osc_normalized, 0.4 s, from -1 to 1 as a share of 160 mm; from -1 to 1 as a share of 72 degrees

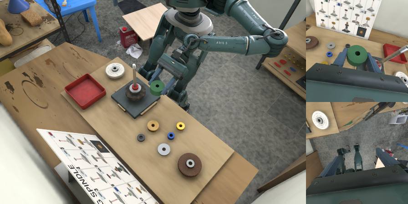R 368 -194 260, 0 0 -100, 0 -100 0, 110. L 549 273 173, 86 -3 -50, -3 -100 0, 55. Base. Camera 975 597 857, -44 -35 -83, -66 75 3

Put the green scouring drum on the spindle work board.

[0.000, 0.000, 0.000, 0.000, 0.000, 0.000, -1.00, -0.031, 0.252, -0.536, 0.002, 0.002, 0.048, 0.18, 0.000, 0.000, 0.000]
